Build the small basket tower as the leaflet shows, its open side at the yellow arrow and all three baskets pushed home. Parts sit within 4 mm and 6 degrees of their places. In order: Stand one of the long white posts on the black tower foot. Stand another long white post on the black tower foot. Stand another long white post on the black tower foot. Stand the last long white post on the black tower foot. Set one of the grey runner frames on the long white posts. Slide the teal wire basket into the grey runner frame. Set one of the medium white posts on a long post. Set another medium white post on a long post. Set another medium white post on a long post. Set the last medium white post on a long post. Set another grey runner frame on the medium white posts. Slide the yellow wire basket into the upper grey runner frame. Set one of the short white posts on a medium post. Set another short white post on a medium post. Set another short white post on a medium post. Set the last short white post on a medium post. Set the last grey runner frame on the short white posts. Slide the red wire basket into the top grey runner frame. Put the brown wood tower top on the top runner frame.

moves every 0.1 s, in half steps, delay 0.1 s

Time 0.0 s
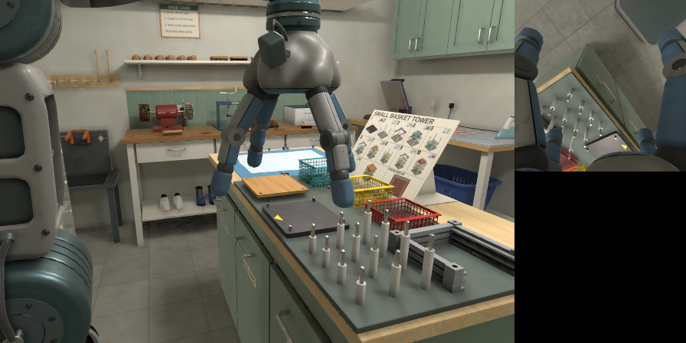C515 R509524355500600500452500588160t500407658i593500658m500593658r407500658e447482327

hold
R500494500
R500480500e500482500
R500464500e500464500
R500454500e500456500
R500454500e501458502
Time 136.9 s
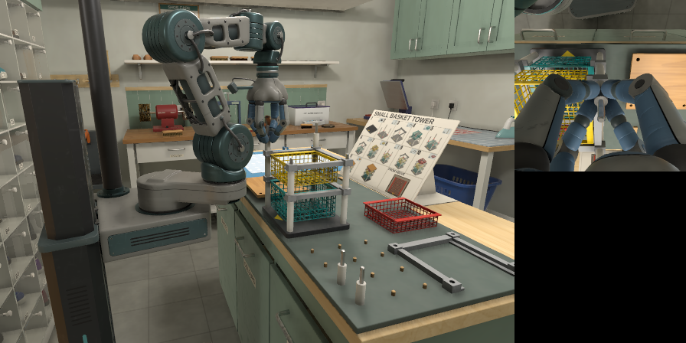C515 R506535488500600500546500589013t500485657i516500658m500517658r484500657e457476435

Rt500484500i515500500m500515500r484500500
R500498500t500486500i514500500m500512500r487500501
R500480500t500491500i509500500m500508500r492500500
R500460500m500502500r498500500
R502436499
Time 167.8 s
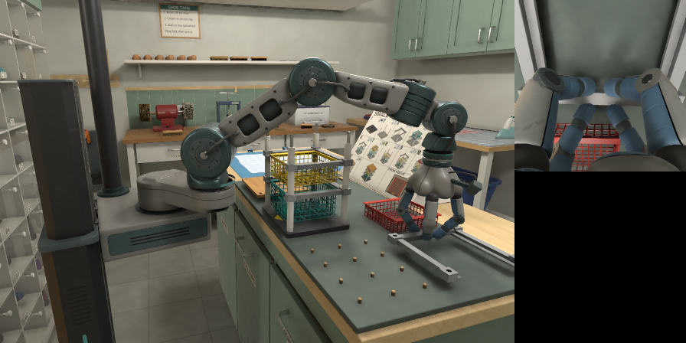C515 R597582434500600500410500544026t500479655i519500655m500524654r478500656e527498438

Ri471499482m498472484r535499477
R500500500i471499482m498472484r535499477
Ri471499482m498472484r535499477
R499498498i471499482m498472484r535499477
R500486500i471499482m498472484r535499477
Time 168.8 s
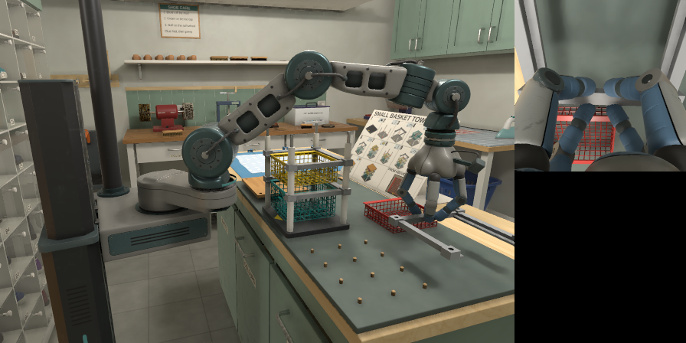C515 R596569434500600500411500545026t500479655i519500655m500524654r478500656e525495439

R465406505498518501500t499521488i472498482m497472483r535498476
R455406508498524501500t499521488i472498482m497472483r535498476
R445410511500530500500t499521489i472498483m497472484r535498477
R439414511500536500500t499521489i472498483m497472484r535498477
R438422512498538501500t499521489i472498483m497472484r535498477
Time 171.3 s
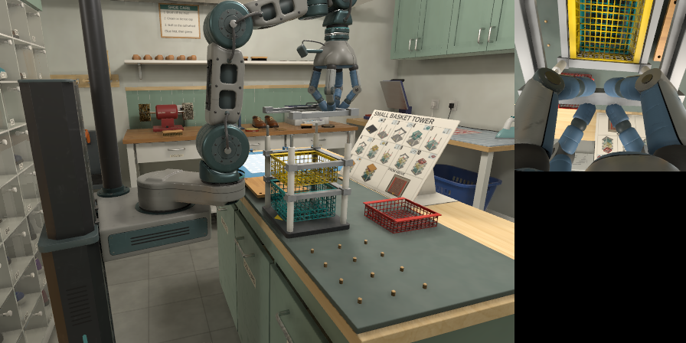C515 R548515478500600500541500591025t500479656i520500655m500524654r478500656e482469455

R498526504t499521488i474497484m495474484r536497476
R500514500t499521489i474497485m495474485r536497476
Rt499521489i474497485m495474485r536497476
Rt499521489i474497485m495474485r536497476
Rt499521488i474496485m495474485r536497476
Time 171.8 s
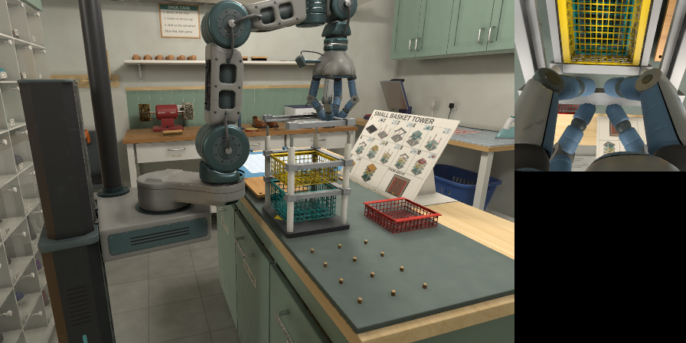C515 R548520479499600500543500590025t500479656i520500655m500524654r478500656e481469455

Rt499521488i474496485m495474485r536497476
R500506500500500503500t499521489i474496485m495474485r536497476
R500512500t499521489i474496485m495474485r536497476
R501514502t499521488i474496485m495474485r536497476
R500512500498500501500t499521488i475496485m495474485r536496476
R500510500t499521488i475496485m495474485r536496476
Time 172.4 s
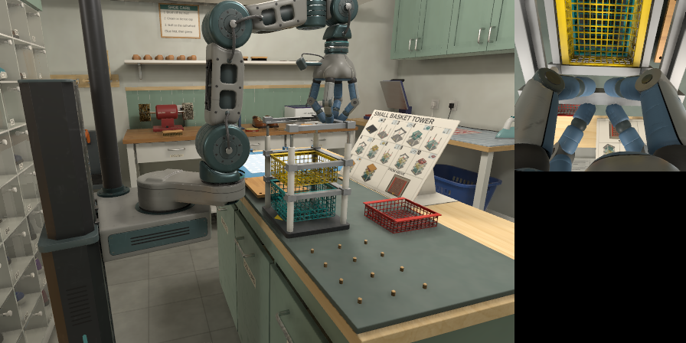C515 R548522479498600500543501590025t500479656i520500656m500524654r478500656e482469455

R500508500t499521488i475496485m495474485r536496476
R500508500t499521488i475496485m495474485r536496476
R500508500t499521488i475496485m494474485r536496476
R500506500t499521489i475496486m494475485r536496476
Rt499521488i475496485m494475485r536496475
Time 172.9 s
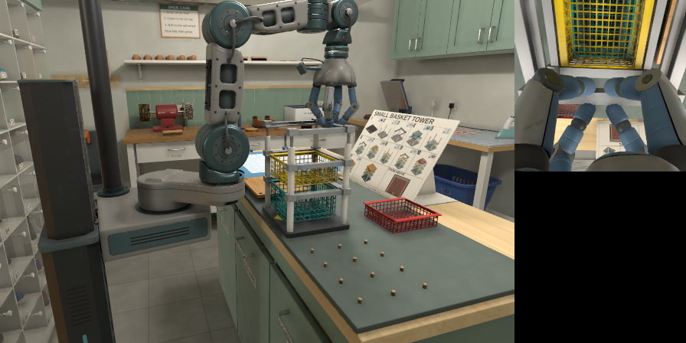C515 R548525479498600499543502590025t500479656i520500655m500524654r478500656e482469455

Rt499521488i475496485m494475485r536496475
Rt499521488i475496485m494475485r536496475
R500500500t499521488i475496485m494475485r536496475
R499508498t499521489i475495486m494475486r536496476
R499516498t499521489i476495486m494475486r536496476
R500520500t499521489i476495486m494475486r536496476e502502490
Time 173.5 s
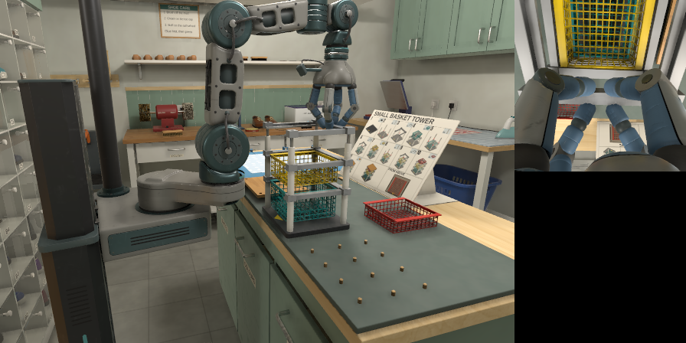C515 R548526479498600499543502590025t500479656i520500656m500524654r478500656e482469455

R500520500t499521488i476495486m494475485r536496475e503502487
R499518498t499521488i476495486m494475485r536496475
R500514500t499521488i476495486m494475485r536496475
R501508502t499521488i476495486m494475485r536496475
R500502500t499521488i476495486m494475485r536496475
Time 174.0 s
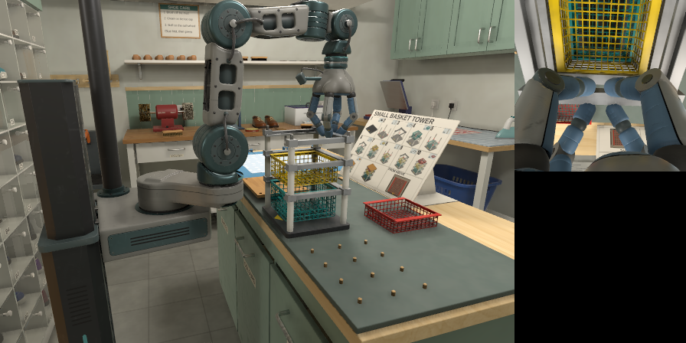C515 R548531479498600499543502590025t500479656i520500656m500524654r478500656e482469453

Rt499521488i476495486m494475485r536496475
Rt499521489i476495487m494475486r536495476
Rt499516492i482497491m497481490r528497483
Rt500505497i494499497m498493497r510499495
Rt500499500i501500500m500501500r499500500
Rt500497500i503500500m500503500r497500500
R500500500t500495500i505500500m500505500r496500500
Rt500480500i521500500m500520502r481500500
R500496500t500467500i537500500m500538502r465500499
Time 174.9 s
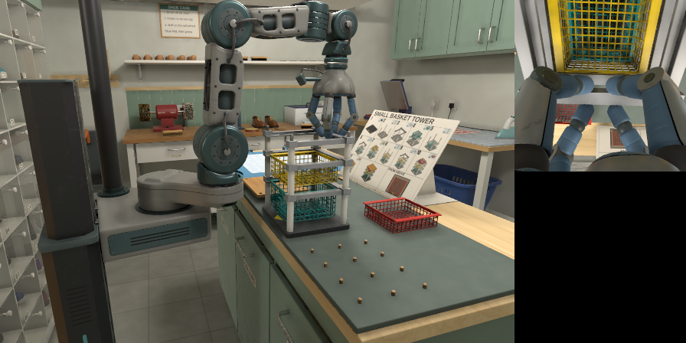C515 R548531479498600499543502590033t500475656i523500656m500527654r475500657e482469453

R500480500t500467501i534500501m500535502r465500500
R503460500t500480501i522500501m500520501r478500500
R510440500500500497500m500504500r492500500e510502497
R525434495502502493500t500499500i503500500
R553464485506502485500m500498500
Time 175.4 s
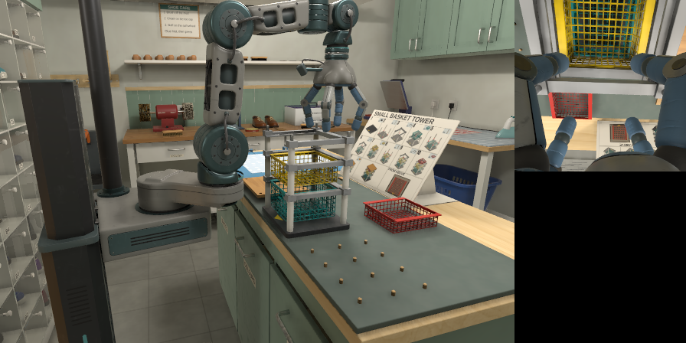C515 R549523479499600499543501590104t500439658i560500658m500562657r440500657e483469453

R580506484508502478500r500500501e518502509
R589542482505502478500e517502525
R584564483502502483500e525502524
R578576485501502489500e540506514
R574582483
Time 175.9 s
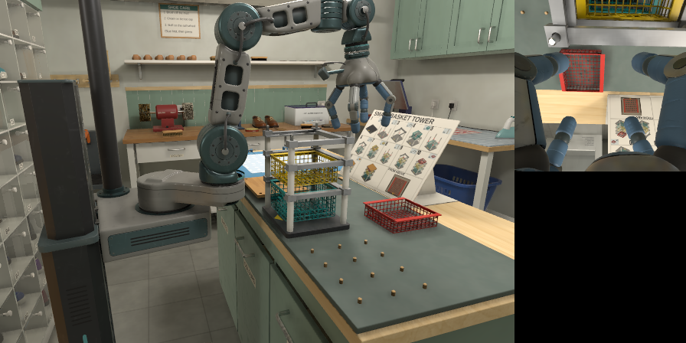C515 R568526475514599504543491590102t500440657i561500657m500560657r439500658e489470456

R570586484502502499500
R567588487500502500500
R562592488498502507500
R556592490496502514500
R549590491495502517500
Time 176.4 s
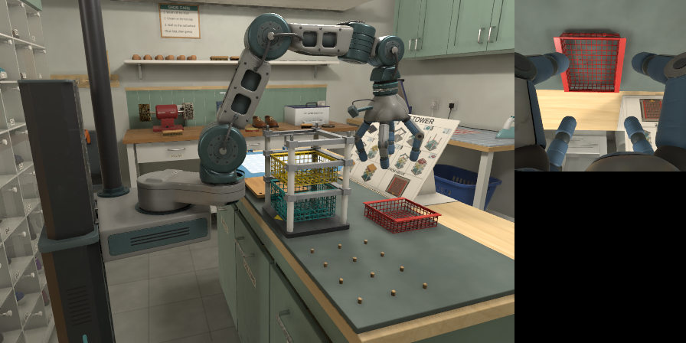C515 R586548471513599503545491589102t500440657i561500657m500560657r439500658e507476458

R539582494495502517500
R528568493496502511500
R519558498497500505500
R509542498
R504528499500500500500
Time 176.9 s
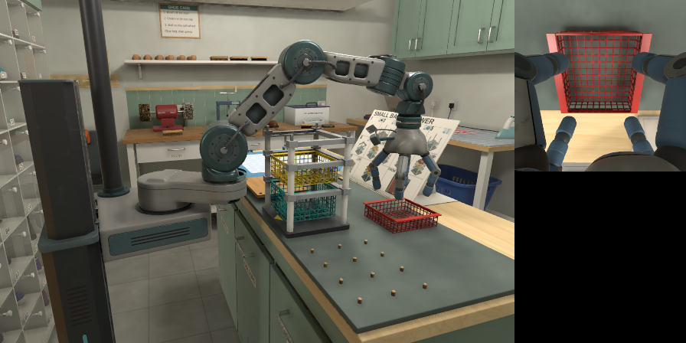C515 R595568469500600500546500589102t500440657i561500657m500560657r439500658e525489462

R502516499
hold
hold
hold
R501514502
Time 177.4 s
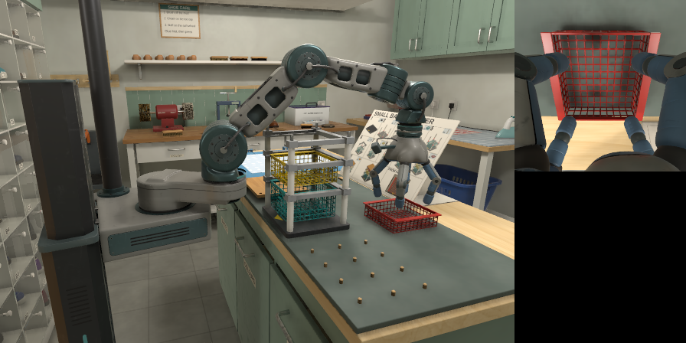C515 R596572469500600500546500589102t500440657i561500657m500560657r439500658e526490462

R501530502
R500540500
R498542501502500499500
R500536500
R500526500
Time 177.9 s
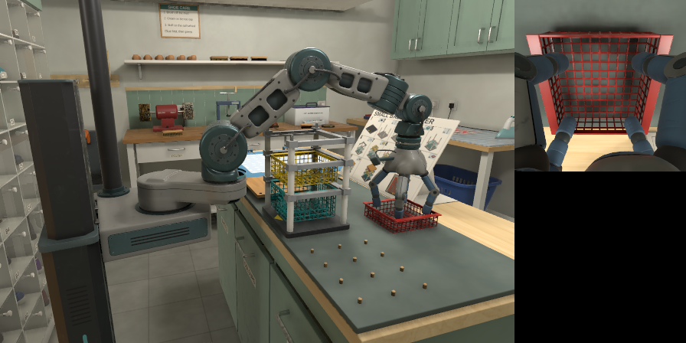C515 R596581470500600500546500589102t500440657i561500657m500560657r439500658e528492462

R500514500
hold
hold
R499502498t500494500i506500500m500506500r494500499
Rt500487500i513500500m500513500r487500499
Rr488500500
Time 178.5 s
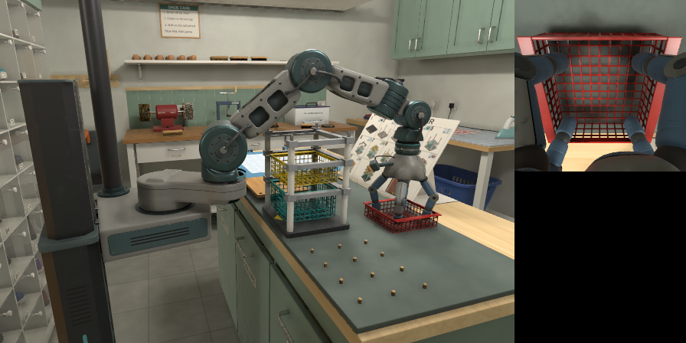C515 R596584469500600500546499589104t500439657i561500657m500561657r439500658e528493462

R500500500498500501500
Rt500494500i507500500m500507500r494500500
Rt500493500i508500500m500508500r493500500
Rt500492499i509500499m500509499r492500499
Rt500491499i510500499m500510499r491500499
R500500500i511500498m500511498
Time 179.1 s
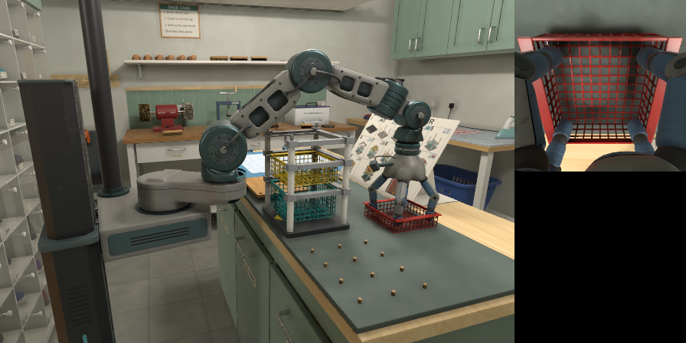C515 R596584469500600500546500589118t500431658i568500658m500568658r431500658e529493462

R500488500t500490498i512500498m500512498r490500498
R500472500t500489498i514500498m500513498r489500498
R500450500t500488497i515500497m500515498r488500498
R500432500t500487498i516500497m500516498r487500498
R500412500t500486497i517500496m500517497r486500497
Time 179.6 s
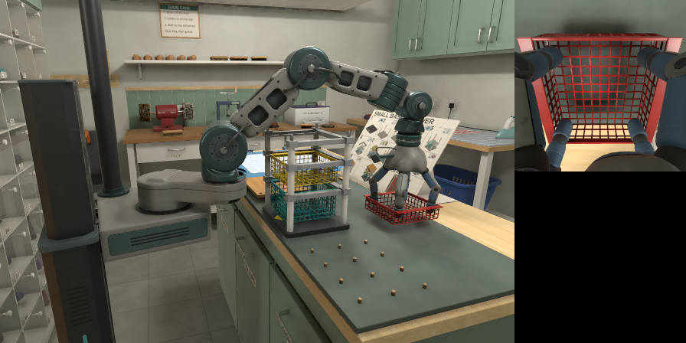C515 R596576469500600500546500589118t500431658i568500658m500568658r431500658e527491462

R500396500t500485497i518500496m500518497r485500497
R500388500500500500500t500484497i519500496m500519496r484500497
R500386500t500483497i520500496m500520496r483500497
R497388503i521500495m500521495r482500496
R491388502t500482496i522500495m500522495r481500496
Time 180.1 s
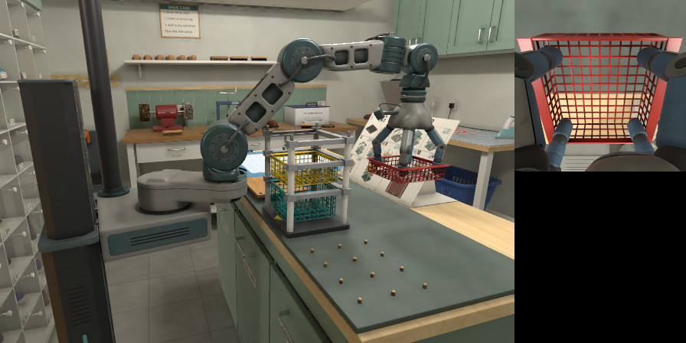C515 R596548469500600500546500589118t500431658i568500658m500568659r431500658e524487463

R478390502t500481496i523500495m500523495
R460396502t500480495i525500494m500524494r480500495
R437410505t500479495i526500494m500525494r479500495
R419424505t500478495i527500493m500526493r478500495
R404442503t500477495i528500493m500527493r477500495
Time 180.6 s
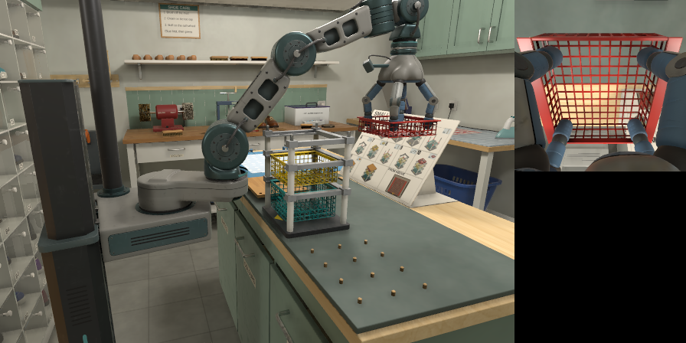C515 R585521470500600500546500589118t500431658i568500658m500568658r431500658e520483464

R396458505i529500492m500528492r476500494
R389474506t500476494i530500492m500529492r475500494
R386486506t500475494i531500492m500530492
R386496506t500474493i532500491m500531491r474500493
R387506507t500473494i533500491m500532491r473500493
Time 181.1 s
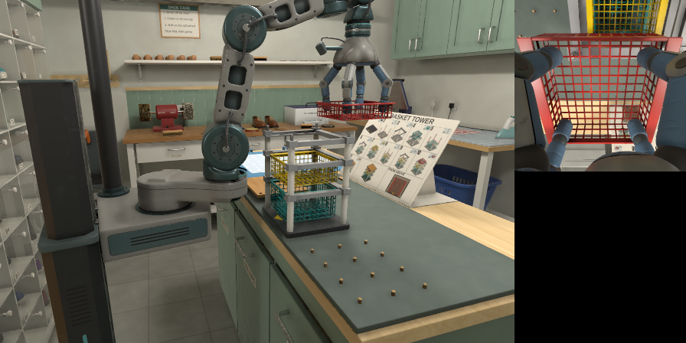C515 R557513471501600500546500589118t500431658i568500658m500568658r431500658e491470461

R396514505t500472493i534500490m500533490r472500492
R406520505i535500490m500534490r471500492e411508490
R424524505500498503500t500471492i536500489m500535490r470500492
R443526506t500470492i537500489m500536489r469500492
R463524502t500469491i538500488m500537488r469500491
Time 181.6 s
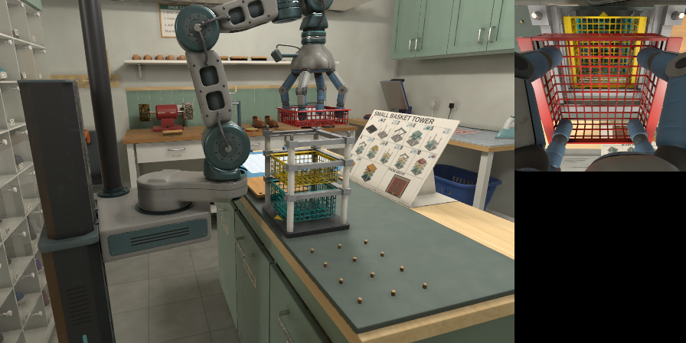C515 R532517473501600500546500589118t500431658i568500658m500568658r431500658e465471458

R477520501i539500488m500538488r468500491
R488512502t500468491i540500487m500539488r467500491
Rt500467490i541500486m500540487r466500490
Rt500466490i542500486m500541487r465500490
Rt500465489i543500485m500542486r464500489
R500500500i544500485m500543486
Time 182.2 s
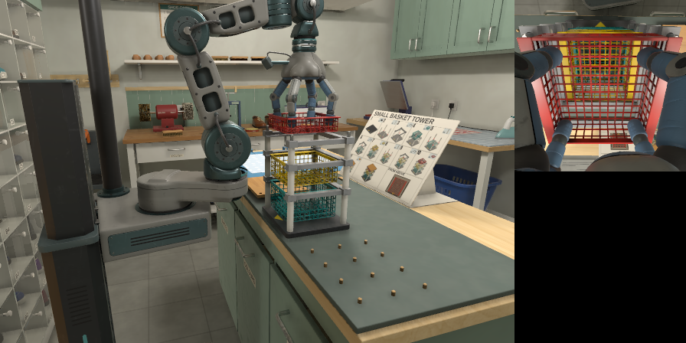C515 R528521473500600500546500589118t500431658i568500658m500568658r431500658e460472456

Rt500464489i545500484m500544485r463500488
Ri546500483m500545484r462500488
Ri547500483m500546484r461500488
Rt500463489i548500482m500547483r460500487
Ri549500481
Rt500463488i550500481m500548482r459500486
R500504500m500549482r458500486
R502512499m500549481r457500485
R502520499502500499500t500462488m500550481
R500524500r456500484
R500528500500500500500r455500484
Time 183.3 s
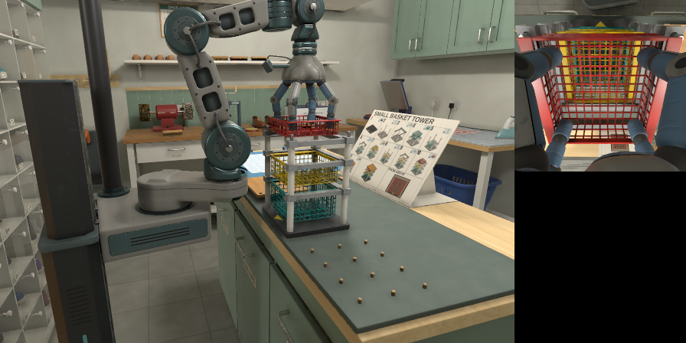C515 R528524473500600500546500589118t500431658i568500658m500568658r431500658e459472456

R501532502r454500483
R500530500
R498522501r453500482
R498518501
R500516500r452500482
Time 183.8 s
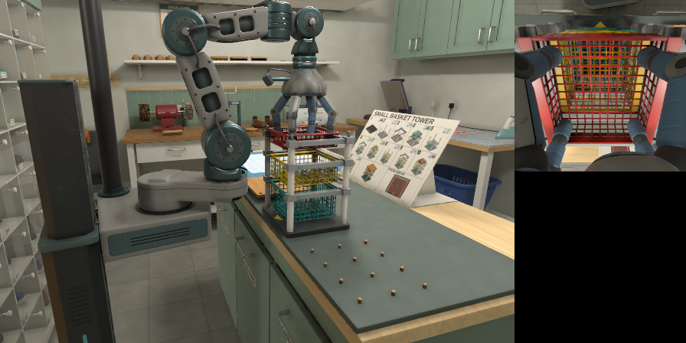C515 R528531473500600500546500589119t500431658i568500658m500568658r431500658e458473455

R500514500r452500481
R500512500r451500481
R503508500
R507504502
R507500502
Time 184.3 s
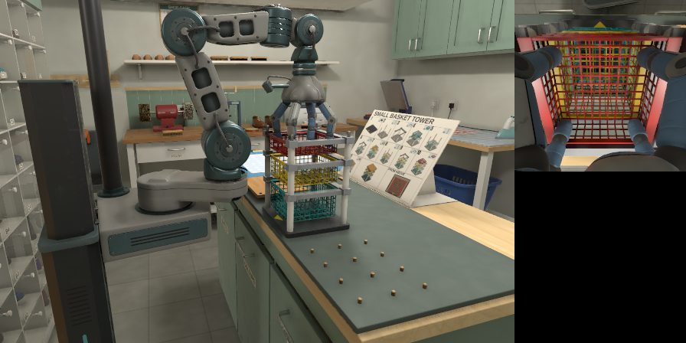C515 R528535473500600500546500589119t500431658i568500658m500568658r431500658e458473455

R504500502
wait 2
Rt500489497i519500495m500518496r484500496
R500498500t500504499i503500499m500503499r503500499
Rt500508499i499500499m500498499r507500499
R500496500t500504500i496500500m500496500r504500500
R500480500t500505500m500495500r505500500
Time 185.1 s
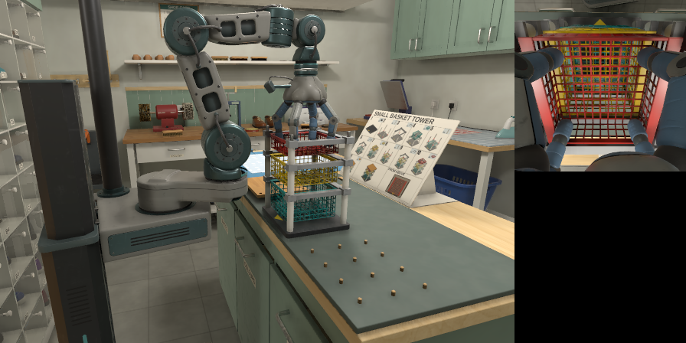C515 R529535474500600500546500589116t500434657i569500657m500569657r433500657e459472456

R500460500t500503500i495500500m500494500r504500500
R501440502i495500500m500495500
R503428510t500505500i492500500m500493500r508500500
R511442545t500513499i481500498m500481498r519500498
R520466582t500499500i499500500m500499500r500500501
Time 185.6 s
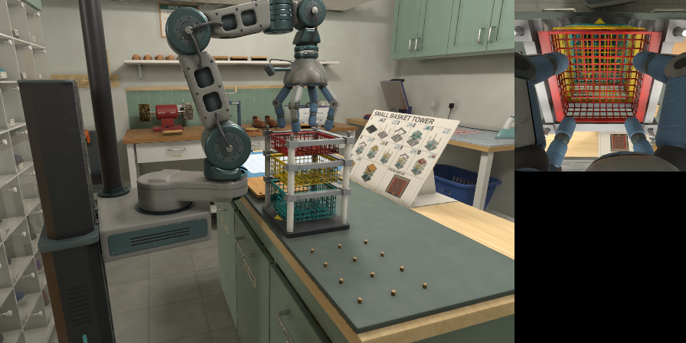C515 R529523474500600500546500589102t500440657i561500658m500561657r440500657e461472456

R525492603t500496500i504500500m500504500r495500500
R525508606
R524520602r495500500
R524526602
R524532602
